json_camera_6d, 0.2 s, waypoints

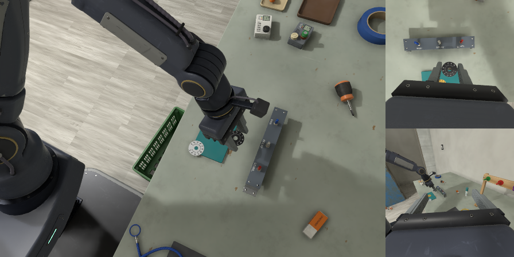R -210 299 270, 84 -48 27, 55 74 -38, 110. L 102 21 627, 39 52 76, -53 80 -28, 39. Camera 677, -9 -37 -93
{"right": {"position": [-0.210, 0.299, 0.270], "rotation": [0.017, -0.469, -0.883, 0.549, 0.743, -0.384], "gripper": 0.110}, "left": {"position": [0.102, 0.021, 0.627], "rotation": [0.755, 0.293, -0.587, -0.527, 0.804, -0.277], "gripper": 0.039}}

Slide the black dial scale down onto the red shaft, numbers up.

{"right": {"position": [-0.210, 0.299, 0.270], "rotation": [0.015, -0.469, -0.883, 0.549, 0.742, -0.384], "gripper": 0.110}, "left": {"position": [0.116, 0.037, 0.619], "rotation": [0.676, 0.415, -0.609, -0.649, 0.726, -0.226], "gripper": 0.036}}
